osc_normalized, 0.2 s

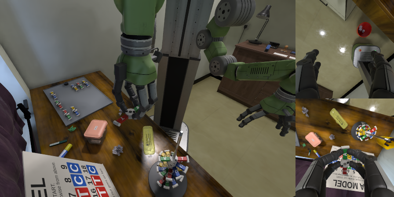R 594 -70 333, 6 -3 -100, 38 92 -1, 5, tips 18 -9 145, 18 12 146, -18 17 146, -18 -17 146. L 358 390 156, 0 0 -100, 0 -100 0, 126, tips 18 74 147, 18 -74 147, -18 -74 147, -18 74 147. Base. Camera 840 27 579, -76 -19 -63, -27 96 3

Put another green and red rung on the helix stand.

[0.012, 0.297, 0.030, -0.001, 0.002, -0.116, 1.00, 0.000, 0.000, 0.000, 0.000, 0.000, 0.000, 0.000, 0.000, 0.000, 0.000, 0.000, 0.000, 0.000, 0.002, -0.001, 0.000, 0.000, 0.000, -1.00, 0.000, 0.000, 0.000, 0.000, 0.000, 0.000, 0.000, 0.000, 0.000, 0.000, 0.000, 0.000, 0.000, 0.000, 0.000]
